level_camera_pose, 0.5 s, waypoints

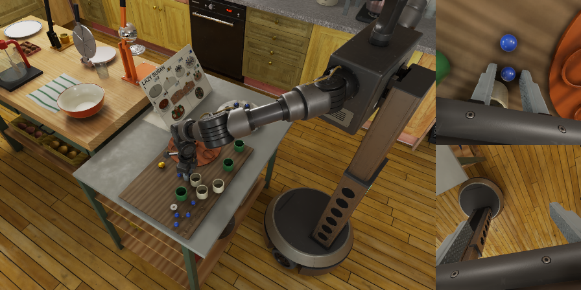R 635 638 1441, 0 100 0, 68 0 73, 110. L -133 1111 810, 0 100 0, 34 0 94, 33. Base. Camera 1138, 0 75 67, 100 0 0
R659659610500600500568500573110 L467778453500600500534500594033 B500500500

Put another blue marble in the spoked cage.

L467777453500600500534500594016
